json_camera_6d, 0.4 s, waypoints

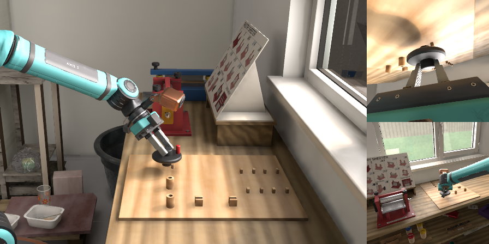R -54 86 1466, 62 78 -2, 41 -31 86, 32. Base. Camera 1459, 2 -94 -35
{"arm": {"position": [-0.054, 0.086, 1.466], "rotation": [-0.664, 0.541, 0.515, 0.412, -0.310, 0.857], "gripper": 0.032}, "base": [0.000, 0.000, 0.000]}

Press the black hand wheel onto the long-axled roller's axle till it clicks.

{"arm": {"position": [-0.054, 0.059, 1.478], "rotation": [-0.708, 0.382, 0.594, 0.553, -0.224, 0.803], "gripper": 0.000}, "base": [0.000, 0.000, 0.000]}
